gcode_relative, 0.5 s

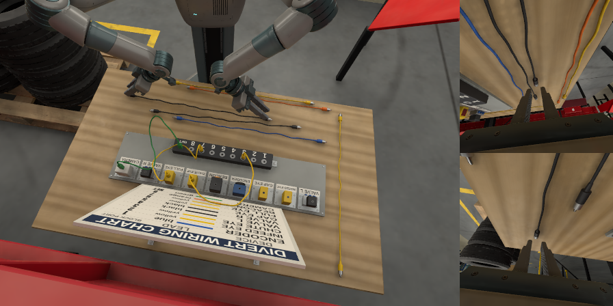R 440 -341 908, -14 -69 -72, 98 -20 0, 24. L 559 215 910, 15 69 -71, -98 21 0, 24. Base. Camera 1110 37 1773, -40 3 -92, 3 100 2

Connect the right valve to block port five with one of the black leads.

T1 G91 G1 X-0.3 Y-0.4 Z-1.1 A0.0 B0.2 C0.1 S24.0
T2 G91 G1 X-0.4 Y0.5 Z-2.3
